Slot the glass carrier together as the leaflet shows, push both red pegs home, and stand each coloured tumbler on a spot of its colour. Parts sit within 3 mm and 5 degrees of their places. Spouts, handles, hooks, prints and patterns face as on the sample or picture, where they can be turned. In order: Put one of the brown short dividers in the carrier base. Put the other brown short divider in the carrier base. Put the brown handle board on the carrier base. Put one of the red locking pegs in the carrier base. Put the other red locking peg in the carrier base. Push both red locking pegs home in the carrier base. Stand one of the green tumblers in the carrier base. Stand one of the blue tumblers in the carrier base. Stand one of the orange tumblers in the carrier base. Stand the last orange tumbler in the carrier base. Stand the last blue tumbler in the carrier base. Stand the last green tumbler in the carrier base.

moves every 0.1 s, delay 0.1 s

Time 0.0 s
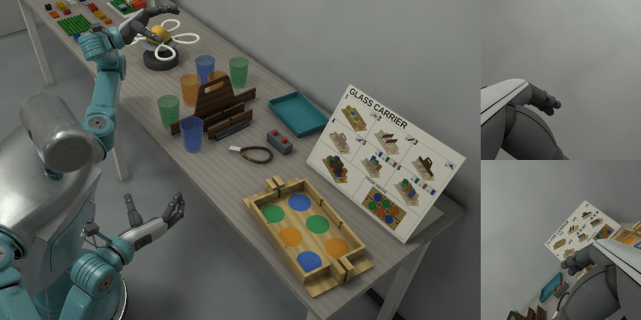C544 R452703431495501600600506505096t515488623i521606624m504606625e397759350 L451657553594495468471531410096t515512623i521394624m504394625e392721596

hold
R500498500 L499498500
R499494500e498494501 L498494501e503495501
R498488501e496488502 L498489501e505490502
R498483501500500499500e493482503 L497484501500500499500e505483503
R499479500e492478504 L498480500e502478503
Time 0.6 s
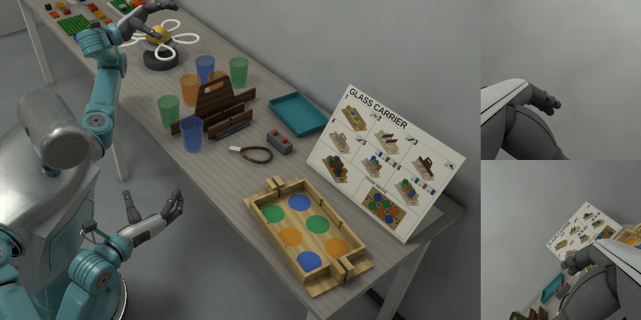C544 R451698431495501600600505505096t515488623i521606624m504606625e396755351 L450653553594494467471531410096t515512623i521394624m504394625e393716596

R499475500e493473504 L499475500e498473503
R498471501e495471504 L499472500e494469502
R499473501e495472505 L499473500e494470502
R500476500e494474505 L499476500e497474502
R500479500e493476504 L500478500e498476502
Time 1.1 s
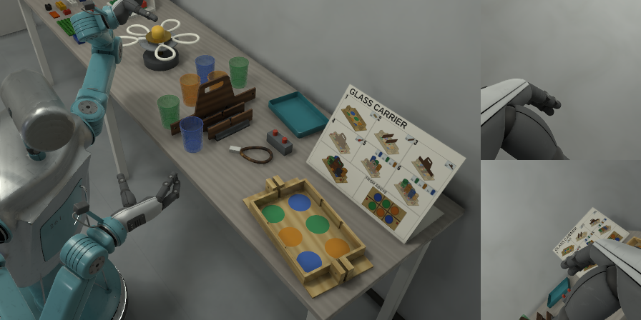C544 R451684431495501600600505505096t515488623i521606624m504606625e393740354 L449639554594494468471531410096t515512623i521394624m504394625e391702598

R501479499e494477504 L500478500e496476502
R500479500e494478505 L500479500e496477502
R500480500e493478505 L500481500e497478502
R500480500e493477504 L500480500e497477502
R501480500e494477504 L500480500e497477502
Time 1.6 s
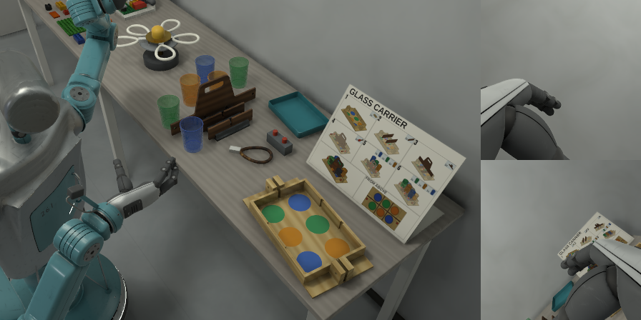C544 R451673431495501600600505505096t515488623i521606624m504606625e389728356 L449628554594494468471531410096t515512623i521394624m504394625e389689599

R500479500e495477505 L501479500e496476502
R500478500e495477505 L501478500e495475502
R500480500e494477504 L500479500e496476502
R501481499e494477504 L500480499e497477502
R501479499e495477504 L501479499e496475501
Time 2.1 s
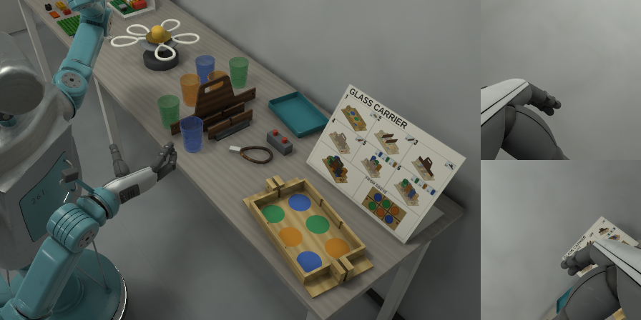C544 R451662431495501600600505505096t515488623i521606624m504606625e387716358 L449617554594494468471531410096t515512623i521394624m504394625e387676600

R501479500e496477504 L501479500e496475501
R501481500e495478504 L501481500e497478502
R501481500e495478504 L501481500e497477502
R501481500e495477505 L502480499e497476501
R501481500e495477504 L501480499e499476501
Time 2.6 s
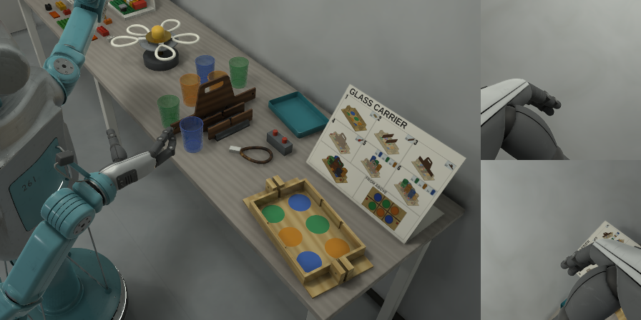C544 R451651431495501600600505505096t515488623i521606624m504606625e384704361 L450606553594494468471531410096t515512623i521394624m504394625e385664601

R501484499e494479504 L502483499e502480501
R501488499e494484504 L502488500500500501500e504485501
R502494499500501501500e497490502 L502493500e505492501
L502498499
L502500499
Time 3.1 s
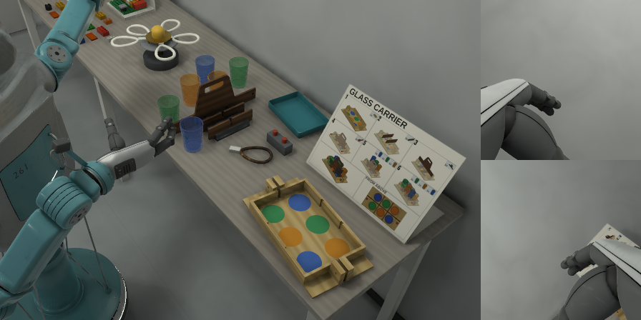C544 R452646431495501600600506505096t515488623i521606624m504606625e382698362 L451601553594495468471531410096t515512623i521394624m504394625e387657601

hold
hold
hold
hold
L501501499
L503503497501501502500
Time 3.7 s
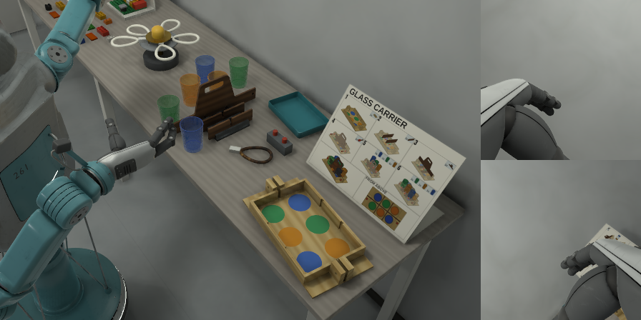C544 R452646431495501600600506504096t515488623i521606624m504606625e382697362 L451601553594495468471531410096t515512623i521394624m504394625e386657601

L509508494503503504500e506502499
R500500500 L514513490505505506500e510505499
L519519486506506509500e514505498
L522524483508507511500e515506498
L524529481509509513500e516510499
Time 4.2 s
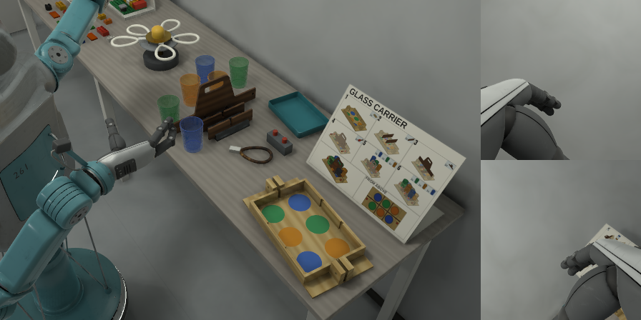C544 R452646431496501600600506504096t515488623i521606624m504606625e382697362 L457608548592508461461534415096t515512623i521394624m504394625e392659600

L525535480509511514500e518513497
L526541479510512515500e518517498
L525546479510513515500e517520497
L522550480509514516500
L519554482509515516500
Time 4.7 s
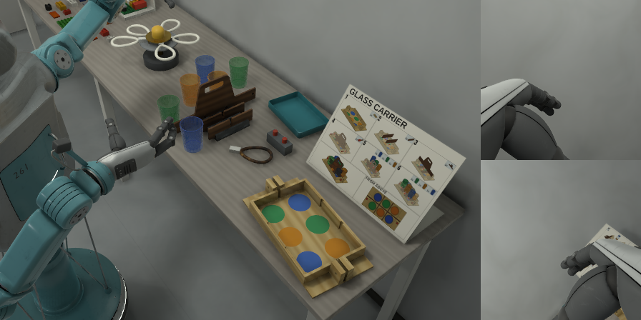C544 R452646431496501600600506504096t515488623i521606624m504606625e382697362 L470630536576538447435535432096t515512623i521394624m504394625e400668599

L516555485508516515500e508528497
L512556488507515515500e504531499
L508557493506514514500e498529499
L504556495505514513500e493528500
L501554500504512512500e487528502
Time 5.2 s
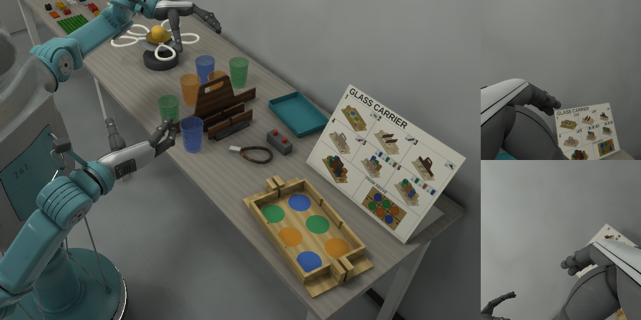C544 R452646431495501600600506504096t515488623i521606624m504606625e382697362 L475661529546563437412522457096t515512623i521394624m504394625e401684598

L498550503502511510500e485526501
L496547506502509509500e482523502
L494543508502508508500e480519502
L492538510502507507500e479515502
L491534511501505506500e478512502
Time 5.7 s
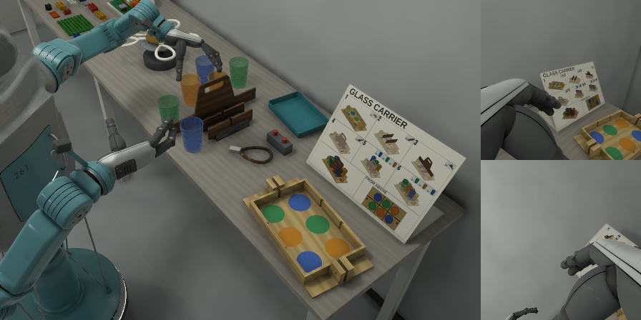C544 R452646431495501600600506504096t515488623i521606624m504606625e382697362 L472686531523571434404508475096t515512623i521394624m504394625e391695599

L492529511501504505500e480509502
L493524510501503504500e483506501
L493519509501502503500e485504501
L494514507501501502500e488502501
L496509505501501502500e493501501
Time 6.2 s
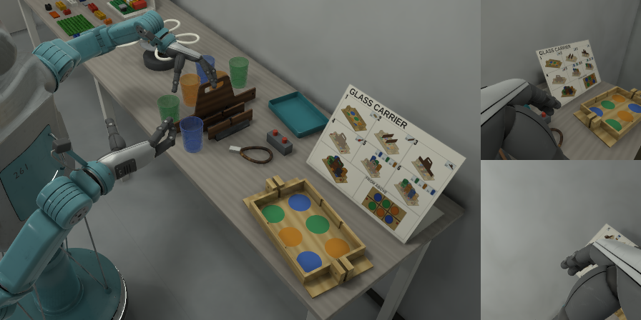C544 R452646431495501600600505504096t515488623i521606624m504606625e382697362 L468699537514574434402501480096t515512623i521394624m504394625e382698600

L498504502e498500500
Le500499500
L500500500
hold
hold
hold
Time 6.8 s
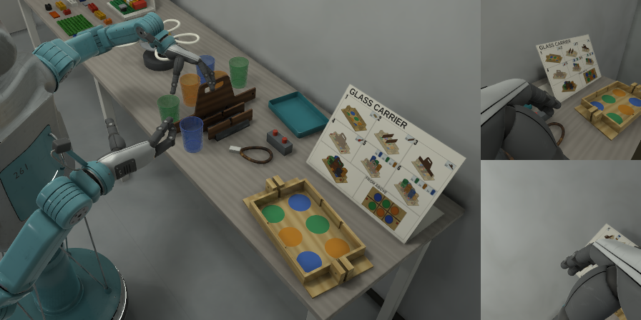C544 R452646431495501600600506504096t515488623i521606624m504606625e382697362 L467701538513575435402500481096t515512623i521394624m504394625e382698600

R500499500
R501497501503500501500
R502494503507500503500
R503491505511500505500
R504488506514500506500e502503504
R505485506518499507500e502504504
R505482505523499509500e503506506
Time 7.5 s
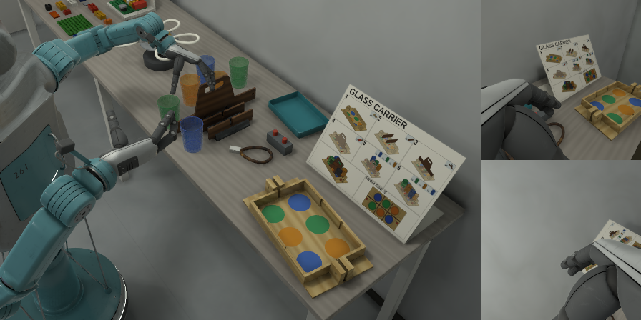C544 R453641433496483598599512506096t515488623i521606624m504606625e383699364 L467701538513575435402500481096t515512623i521394624m504394625e382698600

R506480503527498512500e504509508
R506477502531496513500e505509510
R506477499534494514500e505510511
R506477495537492515500e504511512
R506479491541490516500
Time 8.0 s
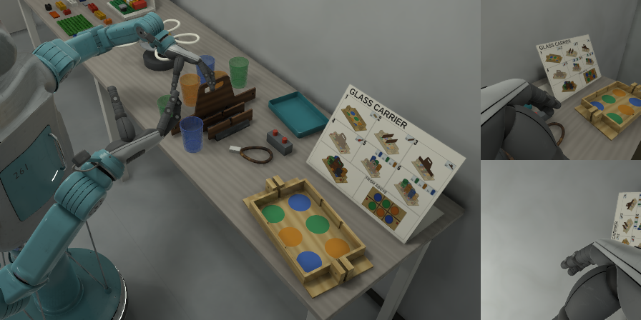C544 R457628432499434575594526524096t515488623i521606624m504606625e386704369 L467701538513575435402500481096t515512623i521394624m504394625e382698600

R507482487544487517500
R507487483547484517500
R507492479549482516500
R507498476551480515500e504513516
R508506473553477513500e504512517
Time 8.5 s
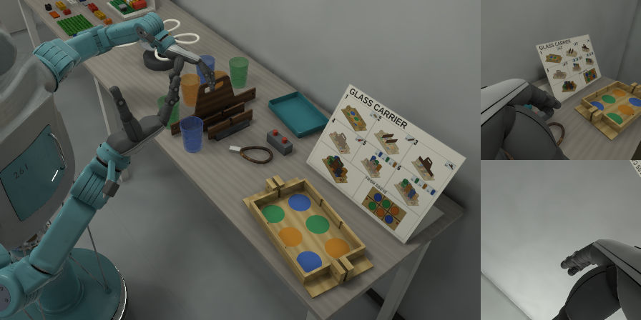C544 R461619421514401503574512566096t515488623i521606624m504606625e388710378 L467701538513575435402500481096t515512623i521394624m504394625e382698600

R507513473555476510500e503512518
R506521474557475507500e502513520
R505529476558475504500e502513521
R504536478558475501500e501514521
R503541481558477498500e500514521
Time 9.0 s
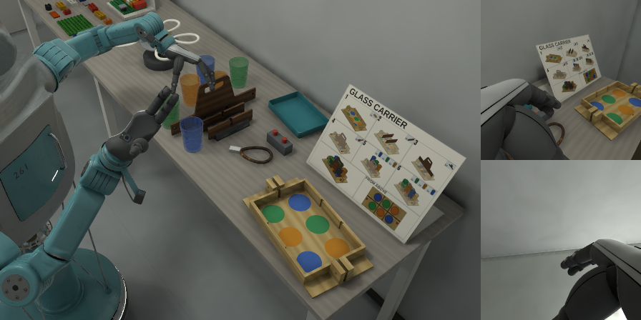C544 R465631405543443430542443571096t515488623i521606624m504606625e389717388 L467701538513575435402500481096t515512623i521394624m504394625e382698600

R502546484557480495500e499513522
R500548488557483492500e498512522
R497550491556486490500e497512522
R495550495554490489500e496512521
R493549498551494488500e496511520
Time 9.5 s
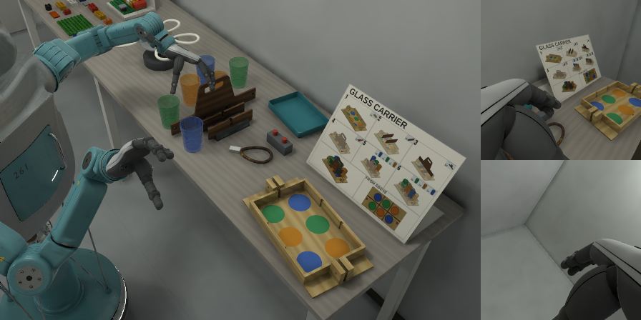C544 R466658398567515427516402494096t515488623i521606624m504606625e388724398 L467701538513575435402500481096t515512623i521394624m504394625e382698600

R491547500548497488500e496510520
R490546501546500488500e495510519
R489544501542504488500e494509518
R489540501538506489500e494508517
R489537502535507490500e494507515
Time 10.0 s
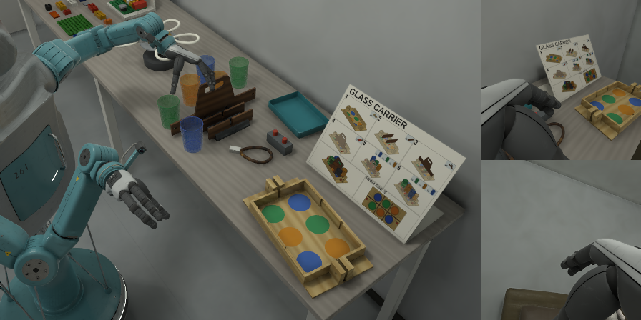C544 R461684399576548456496436423096t515488623i521606624m504606625e385729408 L467701538513575435402500481096t515512623i521394624m504394625e382698600

R489534502531508492500e494507514
R489530502527509493500e494506513
R490527502523509494500e495505511
R491522501519509495500e495504509
R492518501515508496500e496503508
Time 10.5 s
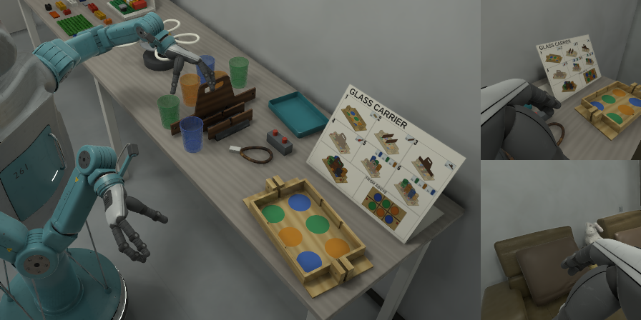C544 R456701401579555471476483404096t515488623i521606624m504606625e382733414 L467701538513575435402500481096t515512623i521394624m504394625e382698600

R493514501512506497500e497503506
R495510501508504498500e498502504
R498506501504503499500e499500502
R499502500
hold
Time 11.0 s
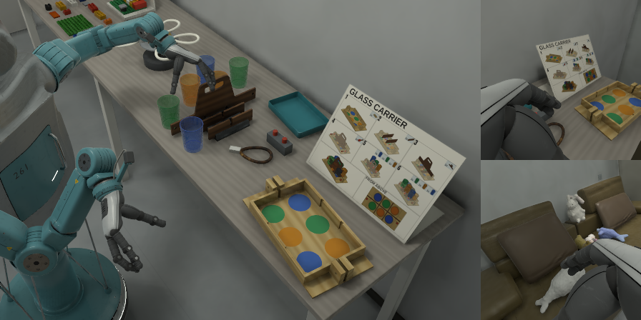C544 R453706401579555473467500405096t515488623i521606624m504606625e380734416 L467701538513575435402500481096t515512623i521394624m504394625e382698600

R500500500
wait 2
B500500502
B500502508
B500505517
B501508528
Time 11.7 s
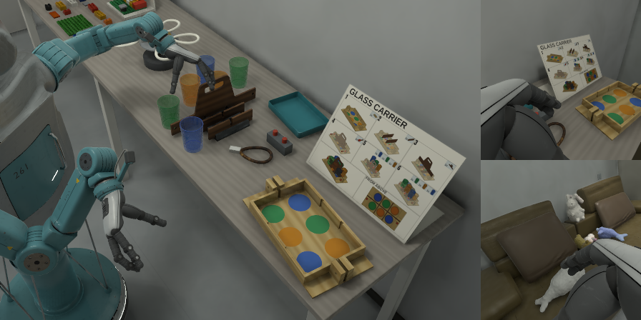C544 R455706404579556474469500405096t515488623i521606624m504606625e382734418 L466701540514575435402500479096t515512623i521394624m504394625e379698602

B501510537
B501512546
B501515553
B501517560
B500518567
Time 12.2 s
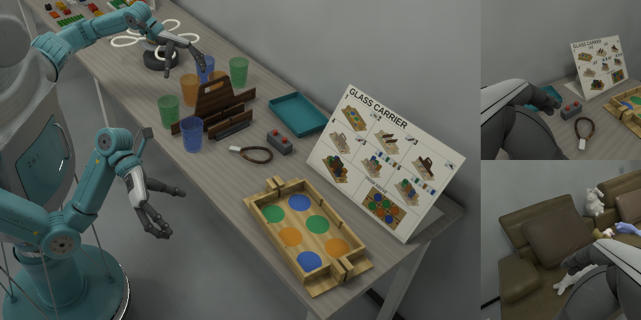C544 R468706431582556488485500401096t515488623i521606624m504606625e395734434 L457701568524575438407500463096t515512623i521394624m504394625e358698615

B500519572
B501520575
B501521577
B501521579
B500521579
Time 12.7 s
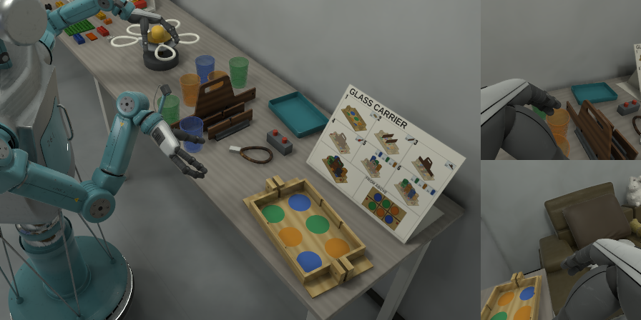C544 R479707482582556511514499401096t515488623i521606624m504606625e408734465 L430701610541575447421500439096t515512623i521394624m504394625e321698627

B500521578
B501521576
B501520572
B501518567
B501516561
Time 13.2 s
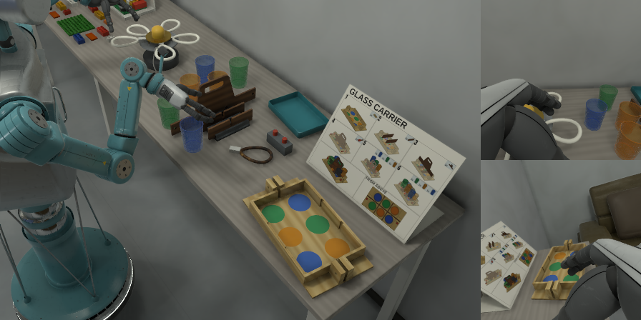C544 R475706534576556534542499409096t515488623i521606624m504606625e412734497 L391701643554574461442500418096t515512623i521394624m504394625e282698628

B500515554
L500500500500500500500 B500513547
B501510538
B501508529
R501501499500500501500 L502500499 B501505520
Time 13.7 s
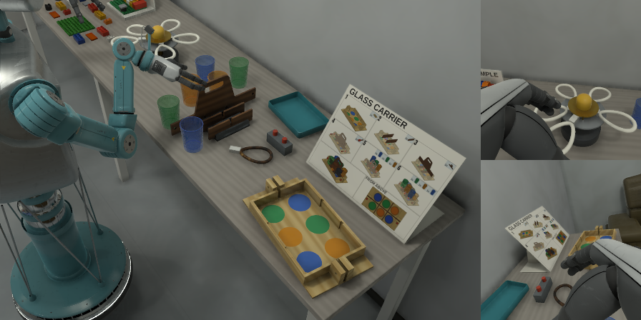C544 R464706566568556548558499418096t515488623i521606624m504606625e410734516 L362701657561574472458500409096t515512623i521394624m504394625e260698623

R500500500 B500502510
hold
R501500499
hold
hold
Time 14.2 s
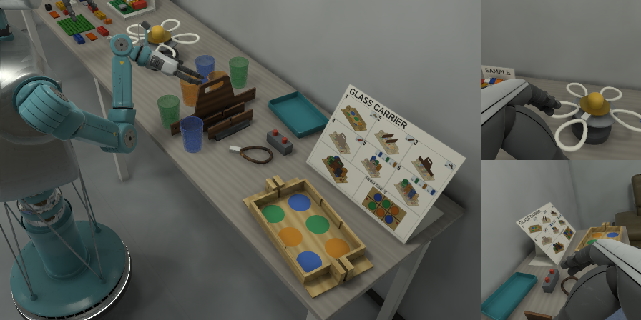C544 R463706570566556549560500420096t515488623i521606624m504606625e410733518 L358701658561574473460500408096t515512623i521394624m504394625e258698623

hold
R499501498
R496508489498500503500t500506501i500494501m500494500
R493518480495500506500t500511501i500489501m500488500e490511489
R500529475493500509500t500511501i500488501m500488500e489514484
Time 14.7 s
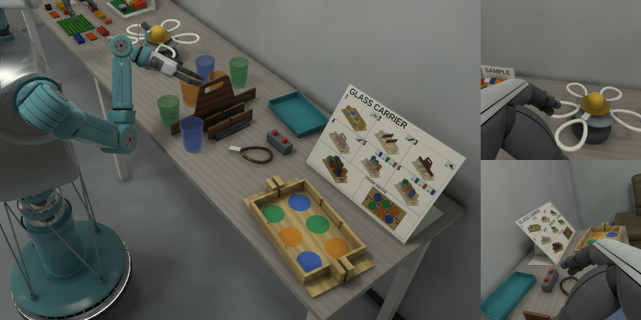C544 R462709567565559548560500420096t515491624i521601625m504603625e408736515 L358701658561574473460500408096t515512623i521394624m504394625e258698623

R510537476492500511500t500512500i500488500m500488500e496513480
R524540484491500511500t500512500i500489500m500488500e511506481
R535538494491500511500t500512500i500489500m500488500e524497486
R543532504492501511500t500512500i500489500m500488500e528489497
R545527511492501511500t500511500i500489500m500488500e528483506
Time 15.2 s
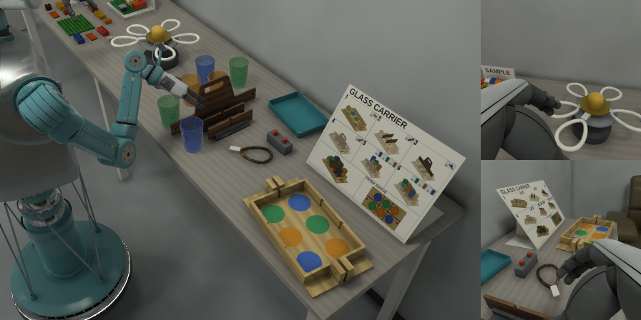C544 R472728559552577538560500420058t515510624i521583626m504583625e414737508 L358701658561574474460500408096t515512623i521394624m504394625e258698623

R542526515492500510500t500510500i500488500m500488500e523481512
R537526515494500508500t500509500i500494500m500495500
R523527510497500505500t500504500i500494500m500495500
R509525504t500503500m500497500
R501516501500499500500t500500499i500498500m500499500
